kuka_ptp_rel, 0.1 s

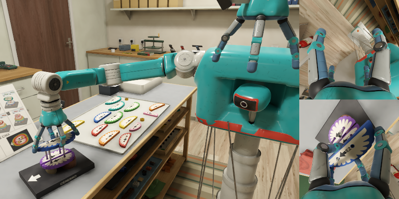R joints 37 74 -22 71 -103 98 104, 449 -593 149, -1 0 -100, 28 96 0, 46, tips 0 -30 122, 76 0 122, 0 29 122, -75 0 122. L joints 123 19 -62 54 -69 114 -20, 419 -19 477, 0 0 -100, 0 -100 0, 126, tips 0 73 123, 73 0 123, 0 -73 123, -73 0 123. Torso joints 435. Base. Camera 895 -16 550, -84 -41 -35, -44 90 1

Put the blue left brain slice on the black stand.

R: PTP_REL {A1 -0.01, A2 -0.03, A3 -0.04, A4 -0.11, A5 -0.02, A6 -0.07, A7 -0.08}
R: GRIP(31.2)
